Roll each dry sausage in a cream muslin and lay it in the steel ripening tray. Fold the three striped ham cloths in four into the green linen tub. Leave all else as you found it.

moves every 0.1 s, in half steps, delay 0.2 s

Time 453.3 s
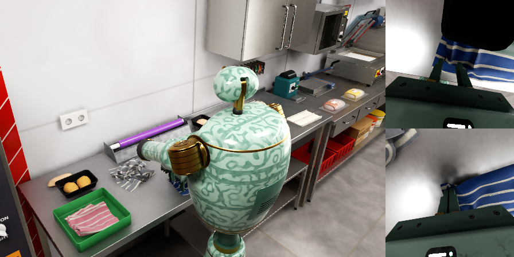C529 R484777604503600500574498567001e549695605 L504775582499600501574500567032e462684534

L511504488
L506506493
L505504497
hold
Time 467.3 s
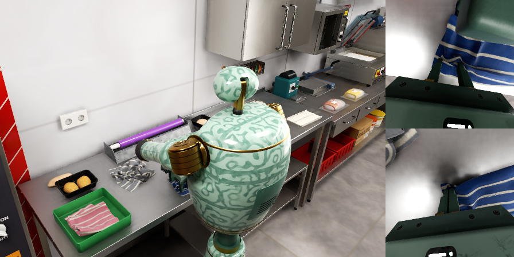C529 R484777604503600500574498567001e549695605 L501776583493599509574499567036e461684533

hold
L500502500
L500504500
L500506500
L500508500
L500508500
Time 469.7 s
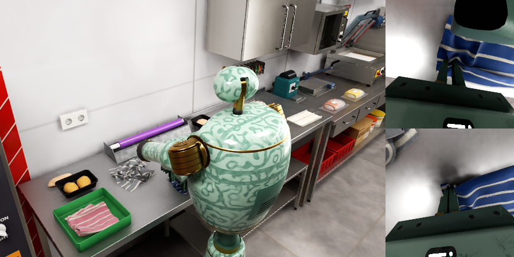C529 R484777604503600500574498567001e549695605 L501777584492599510574500567011e462685534

L500506500
hold
hold
hold
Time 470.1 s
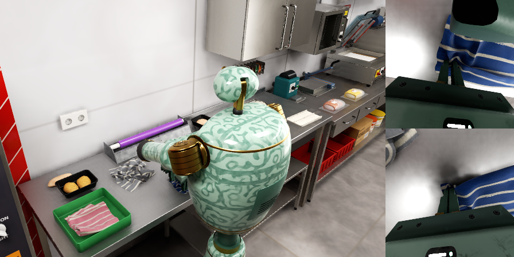C529 R484777604503600500574498567001e549695605 L502777584492599510574500567008e463685534

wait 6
R504498501500500500500 L498498500498500498500
R504488501 L500488500
R502480502498500500500 L500480502496500499500
R500472500498500502500 L502474500496500499500
R502470500 L502470500
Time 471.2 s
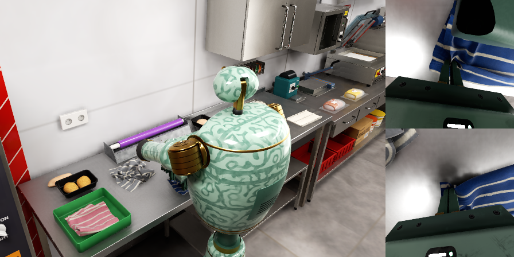C529 R484776604502600500574498567001e550695606 L502776584493599509575499567005e462684534

R504468501500502502500 L502468500
R504466503 L504466503
R505468505500502500500 L503468505
R505468507 L505468505500502500500
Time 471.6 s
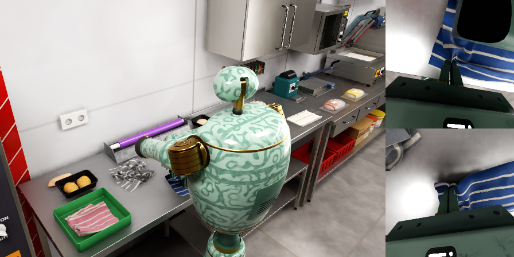C529 R485771604501600499574499567001e552693610 L502771584493599508575500567005e460680535

R507468506500502500500 L505466505
R509466508 L507468506500502500500
R510468510502502500500 L509470508500502500500
R510472512 L511472508
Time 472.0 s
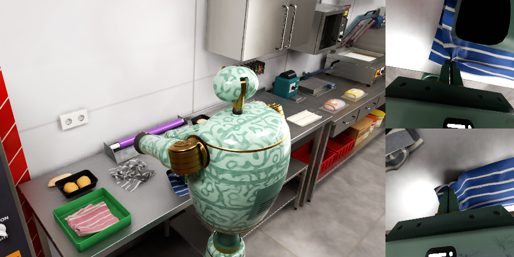C529 R486763605501600499575500566001e554690613 L503763585493599508575500566005e459676536

R510474510500502500500 L508472510502502502500
R508476510500502500500 L509476508
R509480508 L507480506500502500500
R505490503 L503488505
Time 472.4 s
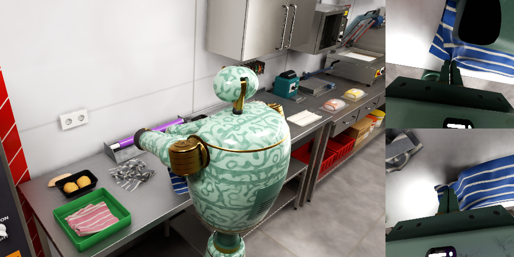C529 R488757607500600500576500565001e557687617 L504757587492599508576500565005e460672537

hold
R500498500
L500500498
hold
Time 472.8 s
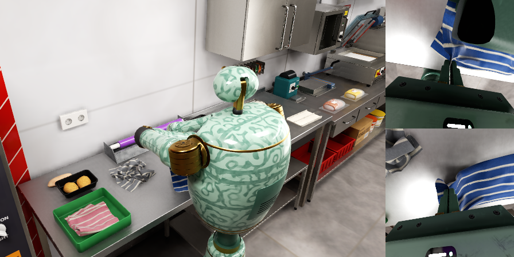C529 R489755609500600500577500564001e558685618 L505755588493599508576500564005e460671538

hold
L500500500500500500511
hold
R500500498
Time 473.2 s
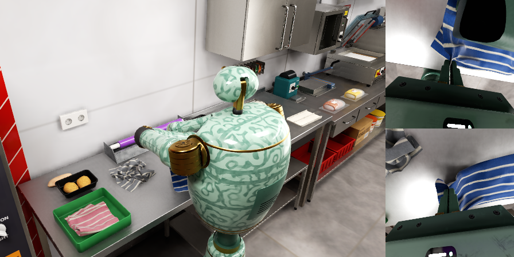C529 R489755609500600500577500564001e558685618 L505755588493599508576500564007e460671538

L502498498
L502498498500500500512
hold
hold
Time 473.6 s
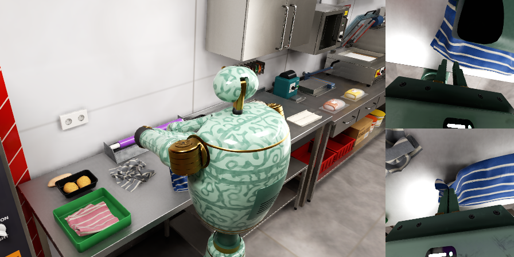C529 R488755609500600500577500564001e558685618 L505755588493599508576500564027e460671538

hold
L500504498500500500503
R502494498 L501510496
R502490498502500500500 L502510492503500496504
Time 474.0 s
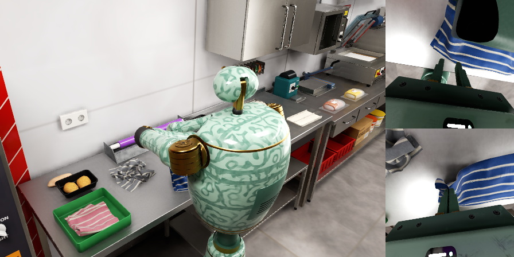C529 R488755609500600500577500564001e558685618 L505755588493599508576500564028e460671538

R500490498504500503500 L500504490504502491500
R500490498504498503500 L497498487505502487504
R500490498504498503500 L491494484505502485500
R500488500504498503500 L486492479506500483505
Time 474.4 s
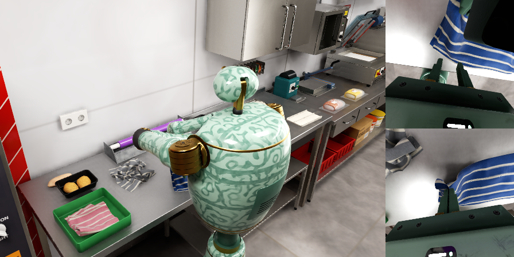C529 R489753608499600501577500564001e559685619 L505756587497599510577496564039e458672536

R500488498505498505500 L483490476506500483500
R502488498505498505500 L483492474506502483505
R503488496505498503500 L483492474506502481500
R503486496505498503500 L483494476510504482504
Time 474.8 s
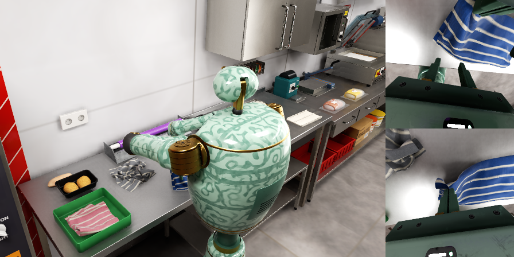C529 R489751608497600504576500565001e560684620 L503755583507599514576486563044e450673529

R503484496505498505500 L484496478513508484500
R503484496505498507500 L488498481515512489503
R505482497507500508500 L489498483519514490500
R505480495509500506500 L489500485520516490503
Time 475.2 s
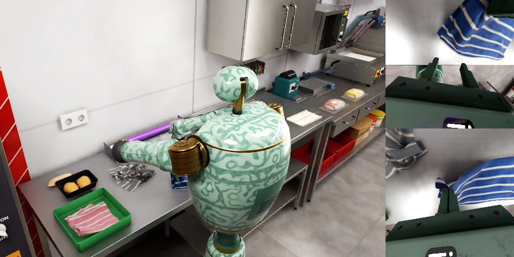C529 R489748608494600508575500567001e562683621 L499754578520596520576472559053e441676518

R506478493509500506500 L489500485520516490500
R506478493507500506500 L489500483520516490504
R508480493507500508500 L491500486520516490500
R508480493507500508500 L493500486520516490503
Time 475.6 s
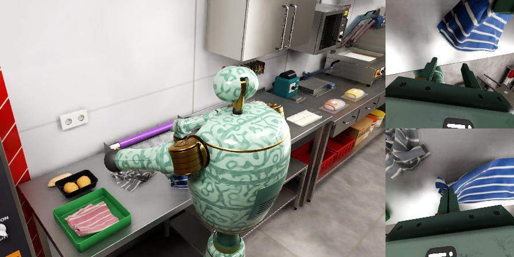C529 R490744607488598514575500567001e564681623 L496754574531590531579458544063e436679506

R508478493509500506500 L492498488522514490500e487504454
R506478493509500506500 L490500488522514490503
R506478491507500508500 L492500488520516490500
R508480491507500508500 L494500489520516490500
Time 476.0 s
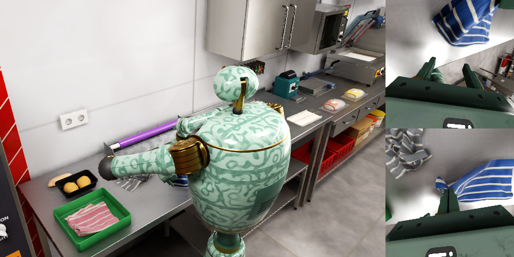C529 R492740605483597519575500566001e566679624 L495753572541582540580447528069e433681496

R508480493507500506500 L496500491522514492500
R508482493507500506500 L493500492523514497500
R506484491507500506500 L493500492525514499500
R506484491507500506500 L496500491523512499500
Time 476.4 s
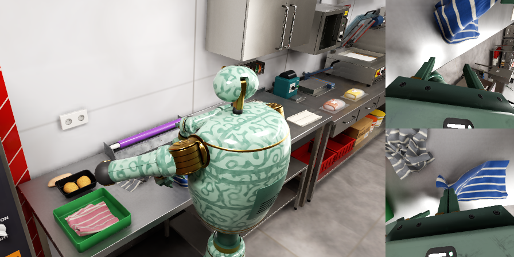C529 R493735604478595524575500566001e567678625 L494754570551573547578439510069e431682489

R508484491507500506500 L496502491523512499500
R508484493507500506500 L495502495523510499500
R508486493505500505500 L497502495523510499500
R506488493505498503500 L497502493521512498500
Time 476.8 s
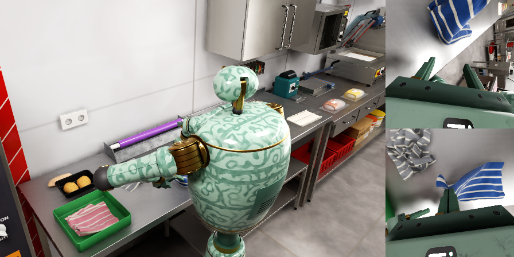C529 R494732602474592529575500566001e568676626 L492754568556564553578438493069e431683483

R506488493505498503500 L497502493518512500500
R506488491505500503500 L499502496518510500500
R508488493505500505500 L501502496518510500500
R508490493505500505500 L501504496516508499500
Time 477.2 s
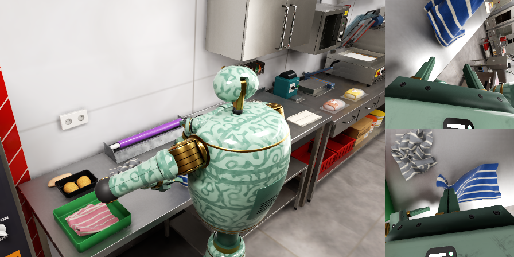C529 R495730601471590532574500567001e568675626 L492754567561555557576439478069e434690476

R506492493504500503500 L500502498515508499500
R503494496 L500500498511506498500
R502496498502500500500 L500500498506504499500
L500500500502500500500
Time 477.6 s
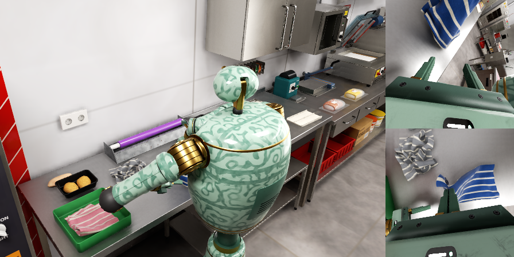C529 R496728600469589534574500567001e569675627 L492755567565549559574441468069e438697471

hold
hold
hold
hold
